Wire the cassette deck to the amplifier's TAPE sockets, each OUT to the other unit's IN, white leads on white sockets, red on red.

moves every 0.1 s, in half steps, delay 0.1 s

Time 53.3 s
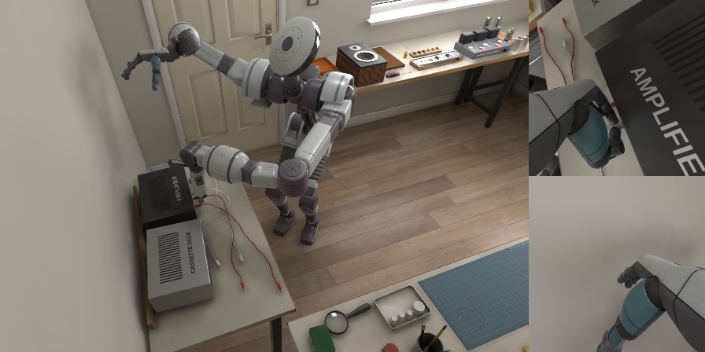C544 R363680580458564436411481541119t521486652i530630654m506630655e384693706 L409802534481587546463450579000t524455632i527431635m509444578e516740492

L494500500500498500500
L488500497
L486502496499496502500
L484500496
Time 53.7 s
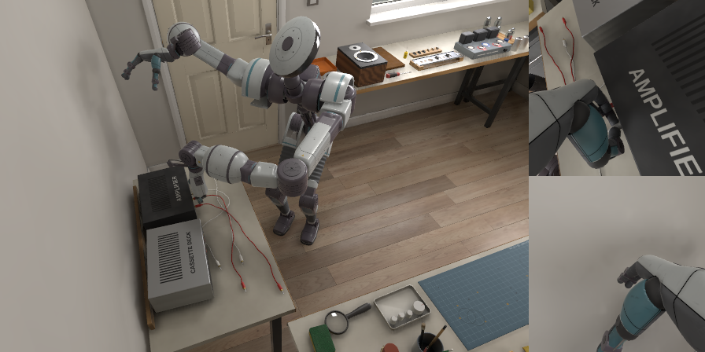C544 R363680580458564436411481541119t521486652i530630654m506630655e384693706 L408802534481587546462451578000t523455632i527431635m509444578e515740493

L484500496502496501500
L483500495
L484502496500498500500
L484500498t505480489i505520486
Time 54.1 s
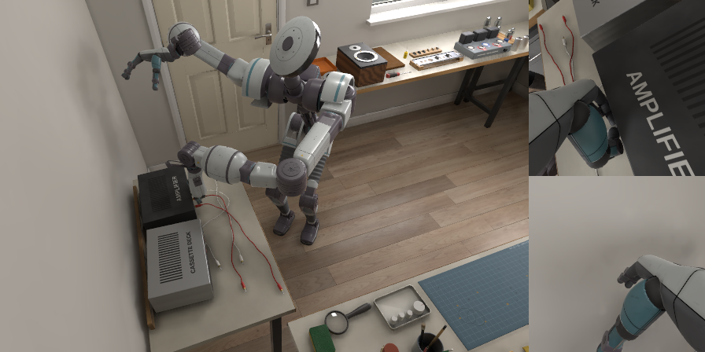C544 R364680580457564436411481541119t521486652i530630654m506630655e384693706 L406802534479586546460450577000t522455632i527431635m509444578e515740493

L484500498500498500500
hold
hold
hold
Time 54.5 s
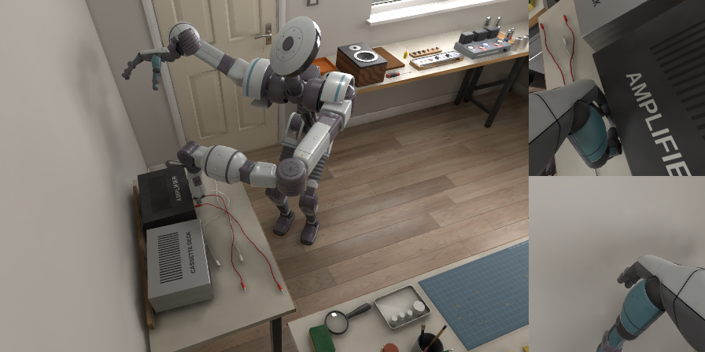C544 R364680580457564436411481541119t521486652i530630654m506630655e384693706 L406802534478587545459450576000t520454632i527431635m509444578e514740493

L486500496500500500500
L486500498501498498500
L490500498
L497500501500502500500
L501500503500506500500
